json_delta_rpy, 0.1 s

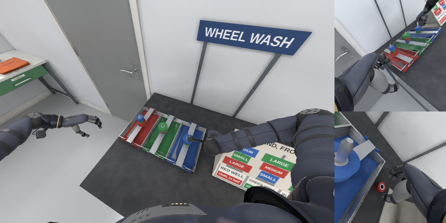R 394 -311 63, -2 -23 -97, 87 -49 10, 51, tips 15 14 125, 24 80 125, 6 80 126, -10 40 67, -22 39 60. L 504 343 166, -10 -34 -93, -50 83 -25, 60, tips 15 -9 124, 21 -84 125, 4 -84 125, -13 -84 122, -27 -86 109. Base. Head -8 50. Camera 127 -10 715, 64 -9 -77, -14 -99 0

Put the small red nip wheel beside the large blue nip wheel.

{"right": {"position": {"x": -0.2, "y": -0.3, "z": -2.0}}, "left": {"grip": 0.62}}
